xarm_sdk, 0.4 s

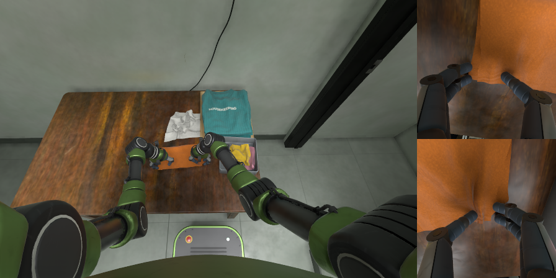R 509 42 18, -1 -2 -100, 1 -100 2, 26, tips 0 -24 145, 12 19 146, -12 20 146. L 491 246 18, 0 1 -100, 16 -99 -1, 48, tips 0 33 145, 12 -32 147, -12 -32 146. Base. Head 0 60. Camera 100 1 981, 50 0 -87, 0 -100 0
right.set_servo_cartesian([508.5, 41.9, 17.6, 179.0, 0.4, 0.5])
right.set_gripper_position(176)
right.move_thumb(0.0, -23.7, 144.7)
right.move_index(11.5, 18.7, 146.0)
right.move_middle(-11.5, 20.4, 145.9)
left.set_servo_cartesian([490.8, 246.3, 18.1, -179.2, -0.1, 9.4])
left.set_gripper_position(321)
left.move_thumb(0.0, 33.1, 145.3)
left.move_index(11.5, -31.6, 146.6)
left.move_middle(-11.5, -31.8, 146.5)
base.move(0.0, 0.0, 0.0)
head.move(0.0, 60.1)

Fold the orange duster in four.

right.set_servo_cartesian([508.4, 37.7, 25.7, 178.9, 0.4, 0.4])
right.set_gripper_position(188)
right.move_thumb(0.0, -24.7, 145.1)
right.move_index(11.5, 19.7, 146.0)
right.move_middle(-11.5, 21.0, 145.8)
left.set_servo_cartesian([491.4, 246.2, 26.3, -179.2, -0.1, 9.4])
left.set_gripper_position(327)
left.move_thumb(0.0, 33.7, 145.5)
left.move_index(11.5, -32.0, 146.6)
left.move_middle(-11.5, -32.5, 146.8)
base.move(0.0, -0.1, 0.0)
head.move(0.1, 60.1)
